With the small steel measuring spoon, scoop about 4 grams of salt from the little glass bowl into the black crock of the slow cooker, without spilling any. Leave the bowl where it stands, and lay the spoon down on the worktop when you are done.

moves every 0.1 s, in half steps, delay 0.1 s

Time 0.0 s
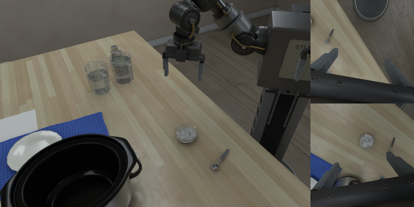C540 R519626434500600500595500468110e524550498 L614610397500600500595500468110e682534416

hold
R500496500 L500496500
R500488500e500488500 L500488500e500488500
R500474500e500474500 L502474501e500474500
R502462501e498460499 L502462501e501460498
R502452501e500454500 L502452501e500454500
R502442501e504448500 L500442500e500450506
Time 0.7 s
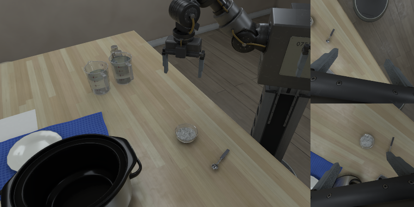C540 R519622434500600500595500468110e524546498 L613606397500600500595500468110e682530417

R500440500e506446500 L500440500e500450506
R500446500e504450500 L500446500e501452503
R500452500e500454500 L500454500e500454500
R500458500e498456499 L500458500e501454498
R500456500e498454499 L500456500e500454500
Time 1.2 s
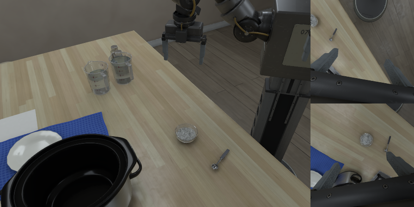C540 R519608435500600500595500468110e525533498 L614592397500600500595500468110e682518417

R500454500e500454500 L500454500e500454500
R502452501e500454500 L502454501e500454500
R502454501e500454500 L502454501e500454500
R502454501e500454500 L502454501e501454498
R500454500e500454500 L500454500e500454500
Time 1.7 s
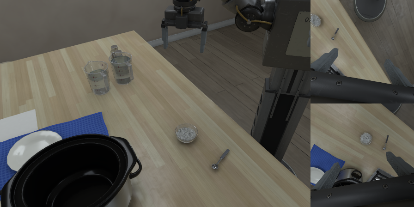C540 R519597435500600500595500468110e525522498 L614581397500600500595500468110e682507417

R500454500e500454500 L500454500e500454500
R500454500e500454500 L501454498e500454500
R500456500e498454499 L500456500e501454498
R500460500e496456498 L500460500e500454496
R500468500e492462499 L500468500e499458493
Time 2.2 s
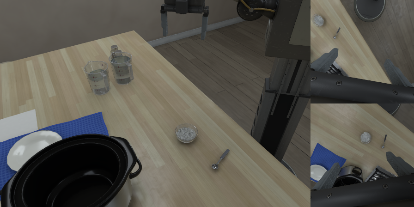C540 R519586435500600500595500468110e525511498 L614570397500600500595500468110e682496417

R500480500e494476500 L500480500e500472494
R501492498
hold
hold
R502498501
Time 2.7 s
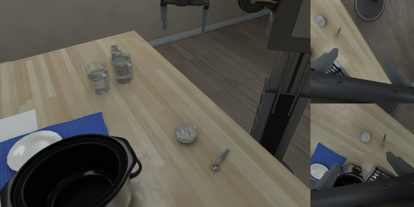C540 R519582434500600500595500468110e523506498 L613566397500600500595500468110e682490416

hold
hold
R499500502
R495500507498502499500
R488504513496502498500
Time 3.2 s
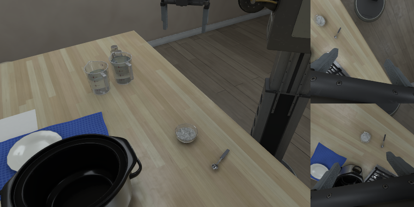C540 R519582435500600500595500468110e523506498 L613566397500600500595500468110e682490416

R482506523495504496500
R476512531493504495500e489520543
R473516539491506494500e486528555
R474524543490506492500e481538562
R476532544489506489500e475550566
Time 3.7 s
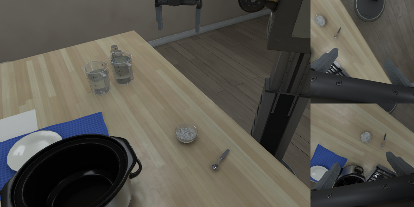C540 R514584440503600495594495465110e521510507 L613566397500600500595500468110e682490416

R478542543487504488500e473560567
R483550541488502487500e471572566
R490560535486498486500e469582561
R499568528487496484500e467590554
R511574515485492483500e464598540
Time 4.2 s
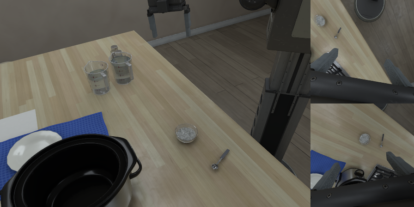C540 R509595450514598485592482464110e514526523 L613566397500600500595500468110e682490416

R521578502486486481500e463604528 L503500499
R531578489485482483500e463606511
R540576477487478484500e462604498
R548570468488474487500e462600482
R554564462487470488500e465592469
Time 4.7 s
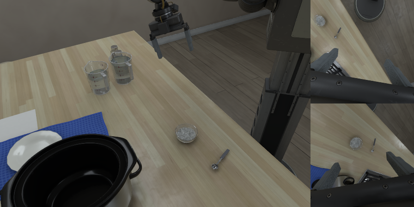C540 R515614450530592475591464479110e505551529 L613566397500600500595500468110e682490416

R559556455489466491500e466584452
R561546451490464494500e468570441
R561538451490464498500e471558434
R560530453489464500500
R555522455490466503500
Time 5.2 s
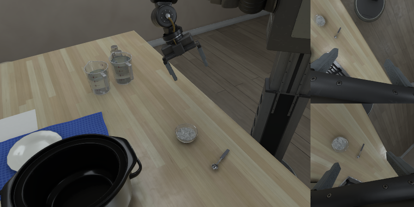C540 R528627440543587478590457508110e497570517 L613566397500600500595500468110e682491417

R549518464492468503500e484524433 Le500498500
R541512467493470506500e488510439
R535508471493472506500e490500444
R531506476495474507500e494502446
R525504482497480507500e494498457
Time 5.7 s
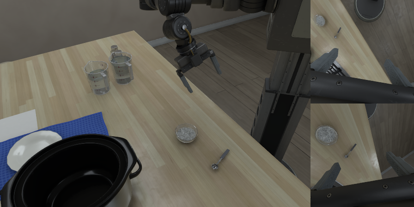C540 R540631431546588484586462534110e493576501 L613566397500600500595500468110e682490417

R517502485498486506500e496496466
R510500491498490504500e498496478
R505500498e499494491
Re501496498
hold
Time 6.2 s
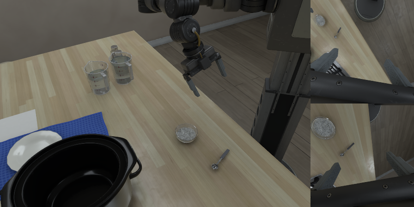C540 R543632428544589488583466545110e493575494 L614566397500600500595500468110e682490417

hold
R501500498
hold
hold
hold
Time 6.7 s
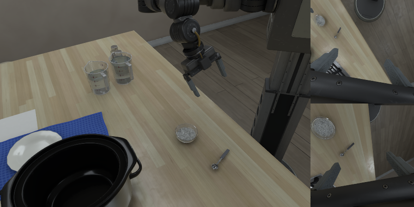C540 R543632428544589487583466545110e493575494 L614566397500600500595500468110e682490417

R503504499499496502500
R507512492498492504500
R515524484497484507500
R522536479495478511500
R528548473495468517500e502506425
R534558471494462521500e504500411
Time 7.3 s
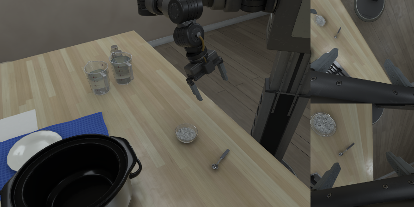C540 R546636425541591490579470553110e493576488 L613566397500600500595500468110e682490417

R537562468492454525500e510496396
R539568468491446529500e519496385
R539570468491440533500e532494373
R536568469489434537500e544490365
R531564472489430539500e552488366
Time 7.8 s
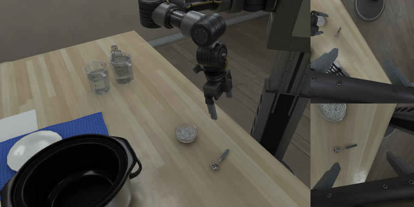C540 R554651418523597497556489582110e496576462 L613566397500600500595500468110e682490416

R524558473485426542500e564482369
R515550474485424542500e575478375
R507542473487424542500e583472381
R501532470487424542500e588472391
R498522469487426542500e589472403
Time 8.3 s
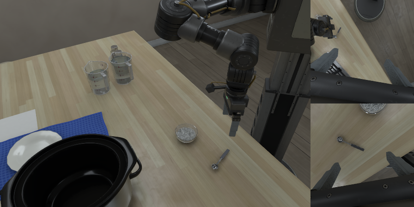C540 R559665411492599491497509600110e512572431 L614566397500600500595500468110e682491417

R494512467488430540500e591474414
R491504468489436537500e588474428
R491498468491444533500e580476442
R491492470492452529500e571480453
R493492475494460526500e561486462
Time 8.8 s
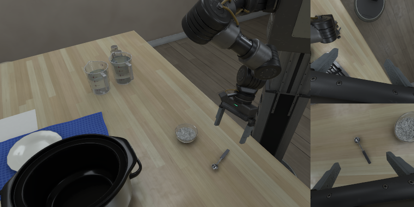C540 R558668403472592471441507581110e532565412 L614566397500600500595500468110e682490417

R495492481494470519500e548490472
R496496488497480512500e533492483
R499498493e518496492
R499498497499498502500
R500498500
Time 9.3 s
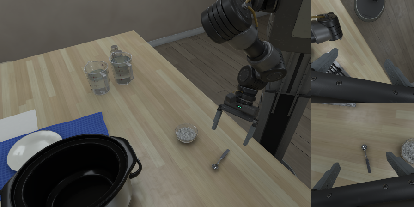C540 R557667399467586461424500565110e542563406 L614566397500600500595500468110e682490417

hold
hold
R499514502500500500460
R498528504500500500460
R497540507500500500460
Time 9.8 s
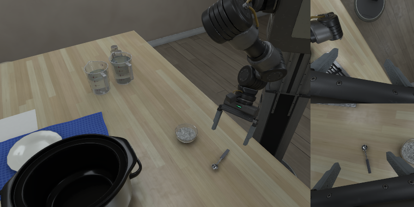C540 R557668399467586461424500565108e543563406 L614566397500600500595500468110e682491417

R494546509500498500460
R494548509500498500460
R495548507500500500470
R498542504e484548507
R501540503e477554514
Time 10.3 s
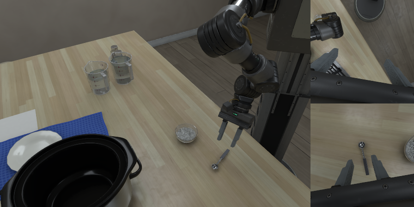C540 R555678400467586461423500564036e540575406 L613566397500600500595500468110e682491417

R501536503e477548514
R499536502
R499536502
R499534502e488538514
R502530501e482540518
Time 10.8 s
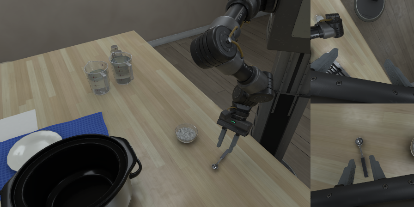C540 R555688401467586461424500564034e537585409 L613566397500600500595500468110e682490417

R500526500e481536520
R500522500e488526514
R500518500e492518510
Re498512506
hold
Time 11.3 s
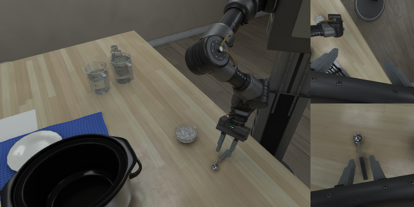C540 R555694401467586461424500564034e534593412 L613566397500600500595500468110e682490417

hold
hold
hold
R499502502
R500508500e490512509
R500512500e488520514
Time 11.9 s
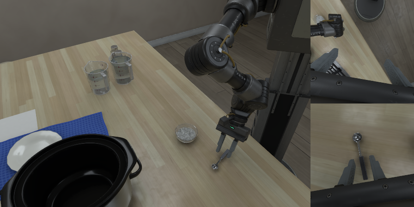C540 R555695401467586461424500564034e533594413 L614566397500600500595500468110e682490417

R500512500e489524517
R499512502e490520513
R500512500e495516511
R500514500e494514510
R500512500e495516513
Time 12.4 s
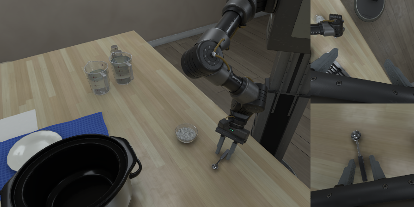C540 R555697401467586461424500564034e531598416 L614566397500600500595500468110e682490417

R500500500e501498498
Re504494495
hold
hold
hold
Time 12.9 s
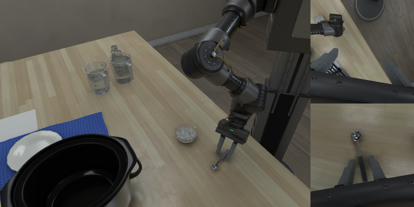C540 R555697401467586461424500564035e531598416 L613566397500600500595500468110e682490417

hold
hold
R500498500500500500466
hold
hold
hold
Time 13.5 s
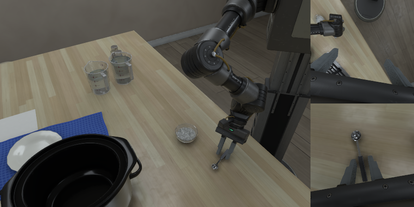C540 R555697401467586461424500564021e531598416 L614566397500600500595500468110e682490417

hold
hold
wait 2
R499474502
R500450506500502500500
R497436514503506499500e514446477
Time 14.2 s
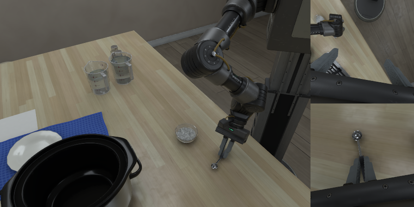C540 R555696401467586461423500564011e531597415 L614566397500600500595500468110e682490417

R493436523506510496500e514428476
R484438545513520488500e477416504 Le500500500
R475440567524530479500e429418547
R468446584530538469500e386432600
R465458587528538464500
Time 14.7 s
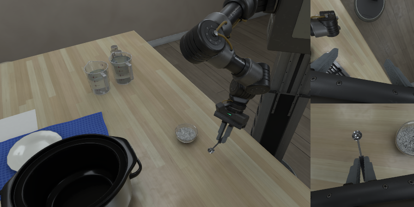C540 R553681409469591471432500573011e527581416 L614566396500600500595500468110e682490417

R460466587525540460500
R461472586523538460500
R465478576520534463500
R470482563515530467500e434508661
R482490540509520478500
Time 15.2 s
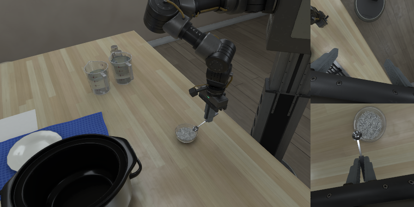C540 R543673429494600497458500591011e500572452 L613566397500600500595500468110e682491417

hold
R499500502
hold
hold
hold
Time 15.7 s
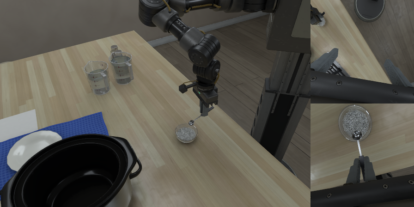C540 R541671434504600501466500594011e495574465 L613566397500600500595500468110e682490417

hold
R498500504
hold
hold
hold
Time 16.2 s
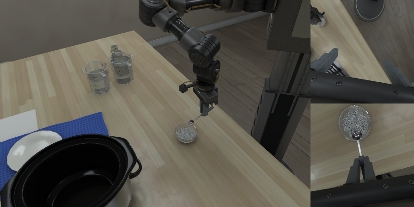C540 R541671435503600501466500594011e495574466 L613566397500600500595500468110e682490417

R494508498507500483500
R487516495514500465500
R480522492516500455500
R480526492514500456500
R483528493509500467500
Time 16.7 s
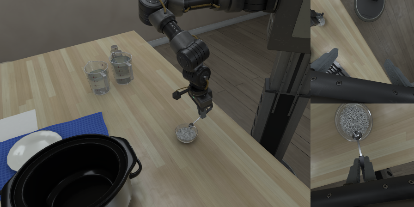C540 R539674434521597509466499594011e494576471 L614566397500600500595500468110e682490417

R488526493506500479500
R491520494505500489500
R494518498503500493500
R493514497499500502500
R488514497496500509500
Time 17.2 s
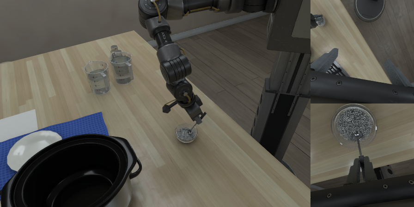C540 R536680432539591514466500594011e494579470 L614566397500600500595500468110e682490417

R484512496492500519500
R484514496492500525500
R487514495489500532500
R491514496488500536500e502512496
R496510498485500542500
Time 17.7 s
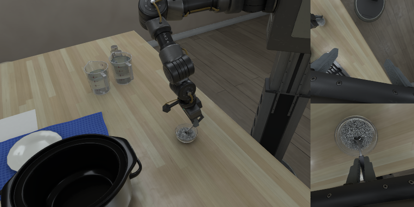C540 R532683431524597509466500594011e494580470 L613566397500600500595500468110e682490417

R500508500483500547500
R504504502482500549500
R510498502484500543500
R513488501489500526500
R514480503496500509500
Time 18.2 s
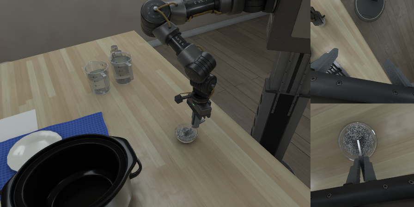C540 R532685432488599496466500594011e497583461 L613566397500600500595500468110e682490417

R511478505502500496500
R513478505502500490500
R508482497494502478500
R504484491492504473500
R495490502519496484500
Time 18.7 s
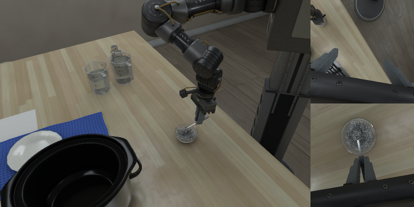C540 R536680432490599494466503594011e496581463 L614566397500600500595500468110e682490417

R491492516544488498500e520476424
R499496502511498494500
R508498481466512484500
R503502499484506496500
R491500522527490518500
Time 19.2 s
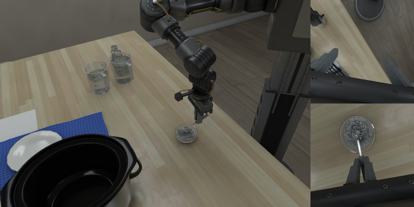C540 R536679431502600498467503594011e495579469 L614566395500600501595500468110e682490416

R496504509516494524500
R509510484475506520500
R512516486467506523500
R507516505485502533500e530522415
R502516512496498535500e555516365
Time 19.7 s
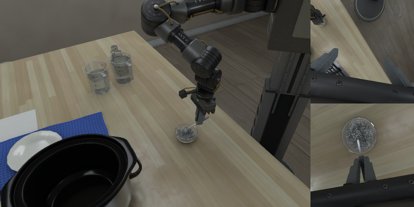C540 R536681431487599492467503594011e497582462 L614566396500600500595500468110e682490416

R500514504493498532500e564518370
R502508496494498519500
R502504496498500510500
hold
R498500504
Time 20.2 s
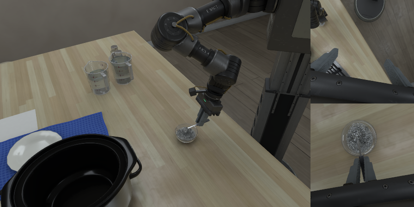C540 R536683432468594488466500594011e507585439 L614566396500600500595500468110e682490417

hold
hold
R503500499
R502496496
R499490497e502484494
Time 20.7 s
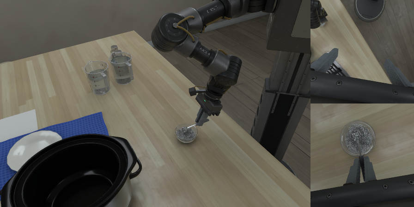C540 R536683433467594489466500594011e508586438 L613566397500600500595500468110e682490417

R495480496e505466489
R493470495499502502500e505458483
R491462494e503458493
R490460492499502502500e501462498
R489462489499502502500 Le500500500
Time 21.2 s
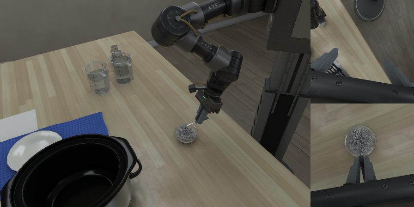C540 R535678432467594488467500594011e508578436 L613566397500600500595500468110e682490417

R484460485
R480456481500502500500
R475458481500504500500
R470454477500506500500
R466452471
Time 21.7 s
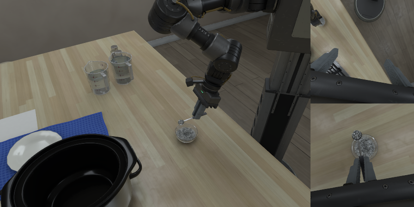C540 R531668428466593489468500595011e506569441 L614566397500600500595500468110e682490417

R463450468500504500500
R460448464500506500500
R457448463499506502500
R453450461499506502500
R452452459500506500500
